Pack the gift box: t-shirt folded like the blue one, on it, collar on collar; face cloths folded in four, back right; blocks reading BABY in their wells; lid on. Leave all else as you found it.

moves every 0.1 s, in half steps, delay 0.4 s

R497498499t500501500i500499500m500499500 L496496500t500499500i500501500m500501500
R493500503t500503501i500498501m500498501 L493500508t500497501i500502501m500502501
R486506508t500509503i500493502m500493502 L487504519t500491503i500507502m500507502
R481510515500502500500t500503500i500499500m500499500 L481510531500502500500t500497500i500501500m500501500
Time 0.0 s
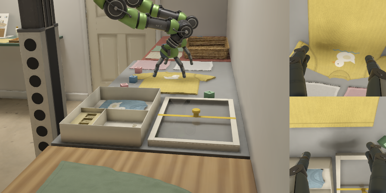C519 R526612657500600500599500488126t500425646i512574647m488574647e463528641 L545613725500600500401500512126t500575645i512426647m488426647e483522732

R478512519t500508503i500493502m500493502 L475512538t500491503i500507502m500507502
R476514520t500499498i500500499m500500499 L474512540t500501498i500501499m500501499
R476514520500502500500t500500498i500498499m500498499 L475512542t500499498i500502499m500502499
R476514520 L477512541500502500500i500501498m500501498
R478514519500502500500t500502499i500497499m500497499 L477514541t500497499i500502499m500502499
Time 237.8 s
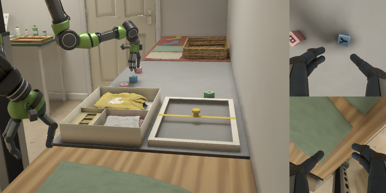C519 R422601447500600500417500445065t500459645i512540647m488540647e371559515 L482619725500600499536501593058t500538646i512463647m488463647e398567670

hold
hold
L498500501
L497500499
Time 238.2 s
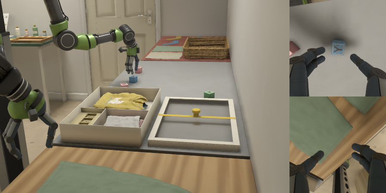C519 R422601447500600500417500445065t500459645i512540647m488540647e371559515 L479623729500600500541500591058t500538646i512463647m488463647e396567670

L499502498
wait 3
L496512502t500499500
L496524502t500496500i500503500m500503500
L495534502t500498500i500502500m500502500
L495538502t500496499i500504499m500504499
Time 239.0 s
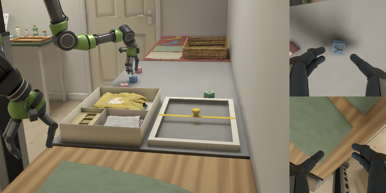C519 R422601447500600500417500445065t500459645i512540647m488540647e371559515 L479623729500600500541500591058t500538646i512463647m488463647e396567670

L496536502t500499500i500502500m500502500
L496532502t500496500i500503500m500503500
L498530501t500499500
L498526501t500495500i500504500m500504500
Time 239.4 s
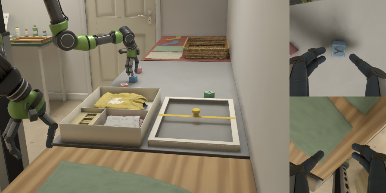C519 R422601447500600500417500445065t500459645i512540647m488540647e371559515 L478626729500600500541500591054t500536646i512464647m488464647e396567670

L498520501t500501500i500501500m500501500
Lt500501500
Lm500499500
Lt500499500m500501500
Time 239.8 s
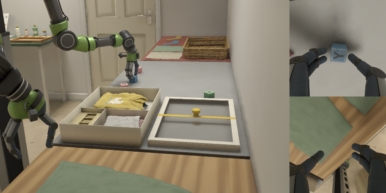C519 R422601447500600500417500445065t500459645i512540647m488540647e371559515 L478632729500600500541500591048t500533645i512467646m488467647e396567670

Lt500495500i500503500m500503500
Lt500497500
Lt500497500
Lt500493498i500506499m500506499
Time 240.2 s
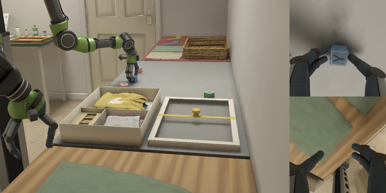C519 R422601447500600500417500445065t500459645i512540647m488540647e371559515 L478634729500600500541500591047t500533645i512468646m488468647e396567670

Lt500498500i500502500m500502500
Lt500501500i500500501m500500501
Lt500503501m500499500
Li500499500
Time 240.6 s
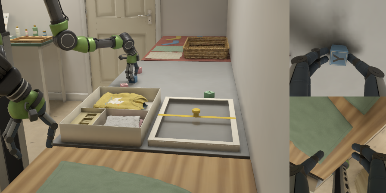C519 R422601447500600500417500445065t500459645i512540647m488540647e371559515 L478634729500600500541500591041t500529645i512471646m488471647e396567670

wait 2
Lt500495500i500505500m500505500
hold
Lt500495500i500505500
Lt500497499i500502499m500501499
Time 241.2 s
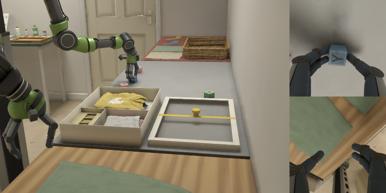C519 R422601447500600500417500445065t500459645i512540647m488540647e371559515 L478634729500600500541500591040t500529646i512472647m488472646e396567670

Lt500492497i500505498m500505498
Lt500487496i500509498m500509498
Lt500487496i500511497m500510498
hold
Lm500511497
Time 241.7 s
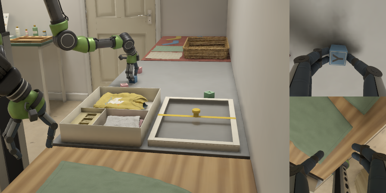C519 R422601447500600500417500445065t500459645i512540647m488540647e371559515 L478634729500600500541500591035t500527646i512474647m488474646e396567670

hold
hold
hold
L501462493
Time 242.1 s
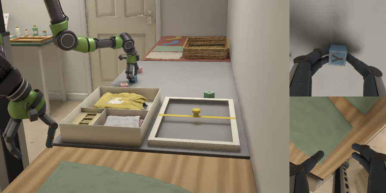C519 R422601447500600500417500445065t500459645i512540647m488540647e371559515 L478634729500600500541500591033t500525645i512475647m488475646e396567670

L503426483500498500500
L512408455500490500500
L522416427500482500500
L528434402500476500500
L532448391500472500500
L529460386500470500500
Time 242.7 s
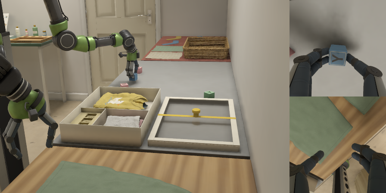C519 R422601447500600500417500445065t500459645i512540647m488540647e371559515 L479628727500600500541500591033t500525645i512475647m488475646e396567670

L529466384499468498500
L522472378499466498500
L518476375499464494500
L510478372500464489500
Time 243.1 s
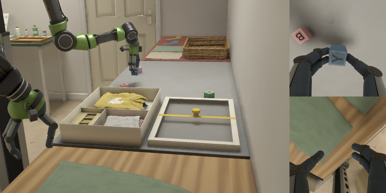C519 R422602447500600500417500445065t500459645i512540647m488540647e371559515 L483618713500600501529499596033t500525645i512475647m488475646e396567667

L506482372499462483500
L500484379498462477500
L498486384496464471500
L496488394493466466500
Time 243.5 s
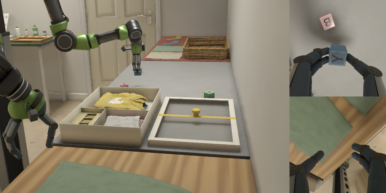C519 R422601447500600500417500445065t500459645i512540647m488540647e371559515 L487614694502600501512499599033t500525645i512475647m488475646e398567664

L496488399491468465500
L493492402488468464500
L494492404483470464500
L491494403479470468500
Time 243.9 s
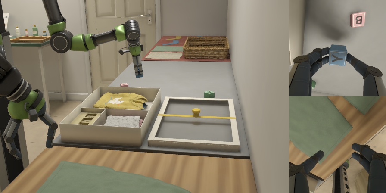C519 R422602447500600500417500445065t500459645i512540647m488540647e371559515 L487611675514599502491499600033t500525645i512475647m488475646e396568660

L492494405475472470500
L488494402471472476500
L487494398469472479500
L484496391466472483500
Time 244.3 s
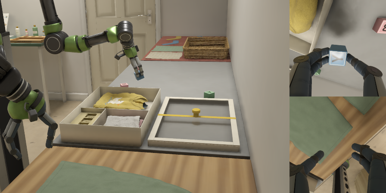C519 R422602447500600500417500445065t500459645i512540647m488540647e371559515 L487610659533594500476508597033t500525645i512475647m488475646e390568659

L478498385461472487500
L474498384461474491500
L469498384459474497500
L463498385459476501500
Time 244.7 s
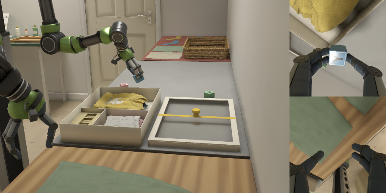C519 R422602446500600500417500445065t500459645i512540647m488540647e371559515 L486609643546588493463526589033t500525645i512475646m488475646e386569658

L457500386459476506500
L449500387458476510500
L443500390460478514500
L437500390462478517500
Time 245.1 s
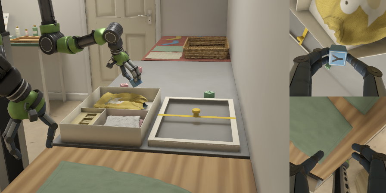C519 R422602446500600500417500445065t500459645i512540647m488540647e371559515 L482609625552584483453545576033t500525645i512475646m488475646e385569658

L433500390463478521500
L431500391465480525500
L431500395468480526500
L430500398470482527500
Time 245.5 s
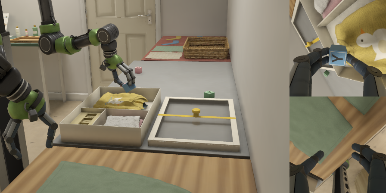C519 R422602446500600500417500445065t500459645i512540647m488540647e371559515 L475609607551581472442557558033t500525645i512475646m488475646e384569658

L429502401475484527500
L428502399478484530500
L427502397481484531500
L428502399485484531500
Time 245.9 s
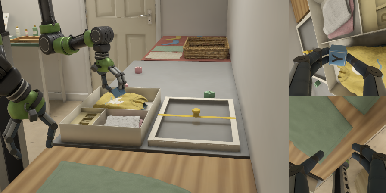C519 R422602446500600500417500445065t500459645i512540647m488540647e371559515 L464609589545581463429558540033t500525645i512475646m488475646e385569656

L429504401490486531500
L429504402500486535500
L431506406512486536500
L436508413521486537500
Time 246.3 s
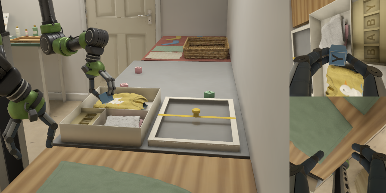C519 R422602446500600500417500445065t500459645i512540647m488540647e371559515 L453610573537583458418550527033t500525645i512475646m488475646e387568653

L441510423524488533500
L447516432524490529500
L452522438526492523500
L461534448530494522500
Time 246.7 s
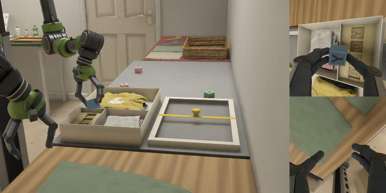C519 R422602447500600500417500445065t500459645i512540647m488540647e371559515 L442611558525589462408534520033t500525645i512475646m488475646e391567646

L470544459533498520500
L481542473538500520500
L491532484537500518500
L495516494528500514500
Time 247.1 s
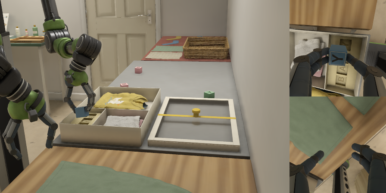C519 R422602446500600500417500445065t500459645i512540647m488540647e371559515 L434614547512596476403517518033t500525645i512475646m488475646e397563633

L497506499
hold
hold
hold
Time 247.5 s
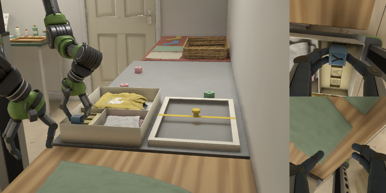C519 R422602446500600500417500445065t500459645i512540647m488540647e371559515 L431620543503600493402505520033t500525645i512475646m488475646e403556619

hold
hold
hold
L499498503
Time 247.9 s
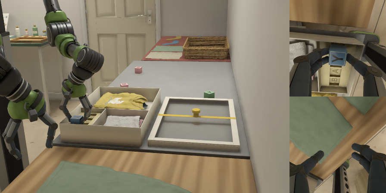C519 R422601447500600500417500445065t500459645i512540647m488540647e371559515 L430621543500600500402500520033t500525645i512475646m488475646e406552614

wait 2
L500504504
L500512504
L501518506
L498518505
L498514505
hold
